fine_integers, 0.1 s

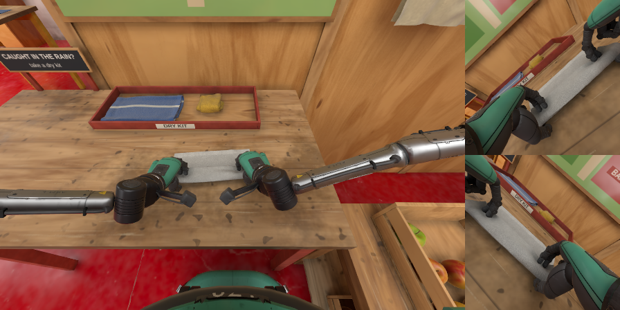R 426 -36 840, 24 7 -97, 93 27 25, 30, tips 14 25 124, 24 70 126, 7 70 125, -10 41 66, -22 39 59. L 406 159 840, 23 -3 -97, -97 10 -23, 33, tips 14 -23 124, 24 -71 126, 6 -71 125, -10 -40 66, -21 -39 59. Base. Head 0 46. Camera 119 0 1319, 63 0 -78, 0 -100 0
42604,-3634,84037,17848,23798,3072,2996,1389,2489,12404,2398,7003,12560,680,6969,12533,-996,4051,6574,-2150,3877,5936,40555,15944,84036,-19923,22089,-2638,3257,1444,-2343,12409,2414,-7097,12564,637,-7102,12494,-974,-4001,6590,-2124,-3934,5946,0,0,0,9,7999

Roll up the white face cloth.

42780,-3675,83656,17874,23763,3053,2232,1481,2774,12415,2397,6420,12558,630,6486,12530,-999,4061,6528,-2093,3893,5921,40661,15971,83727,-19920,22080,-2655,2480,1501,-2758,12409,2413,-6511,12512,637,-6715,12493,-978,-3999,6647,-2066,-3950,5945,15,-6,0,18,7997
